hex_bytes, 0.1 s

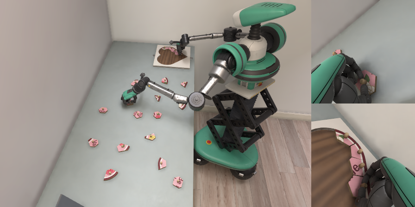R 197 1110 1709, 2 100 3, -15 -3 99, 2, tips 18 34 106, 19 57 108, 7 44 66, -10 42 59, -22 41 54. L -167 1116 1131, 0 100 0, 100 0 -5, 5, tips 17 -33 107, 18 -62 108, 7 -43 74, -10 -40 66, -22 -39 60. Base. Camera 1942, 0 70 71, 100 0 0

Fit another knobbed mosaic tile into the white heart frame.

7FE7FF7E4800800800F428007F1801800800800800800800800800800800800800800800800800800800FD080080080080881F801800800800800800800800800800800800800
